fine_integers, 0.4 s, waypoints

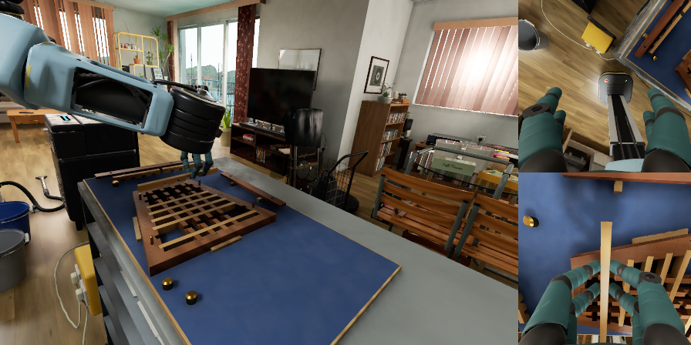R 494 -321 85, 2 0 -100, -50 -87 -1, 6, tips 19 -10 131, 19 12 131, -19 11 131, -19 -11 131. L 385 144 308, 0 0 -100, 0 -100 0, 112, tips 19 66 131, 19 -66 131, -19 -66 131, -19 66 131. Base. Camera -172 -666 372, 91 21 -35, 25 -97 8
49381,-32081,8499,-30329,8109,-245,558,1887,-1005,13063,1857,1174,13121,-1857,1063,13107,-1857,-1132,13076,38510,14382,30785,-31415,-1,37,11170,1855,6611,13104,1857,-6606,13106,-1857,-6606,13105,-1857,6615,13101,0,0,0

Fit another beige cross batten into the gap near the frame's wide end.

38567,-44286,8480,-30338,8458,-26,0,1879,844,12123,1857,-1632,11476,-1857,-1712,11462,-1857,1553,11531,38495,14330,30801,-31407,0,6,11170,1855,6611,13104,1857,-6605,13105,-1857,-6606,13105,-1857,6615,13101,-4,-5,3
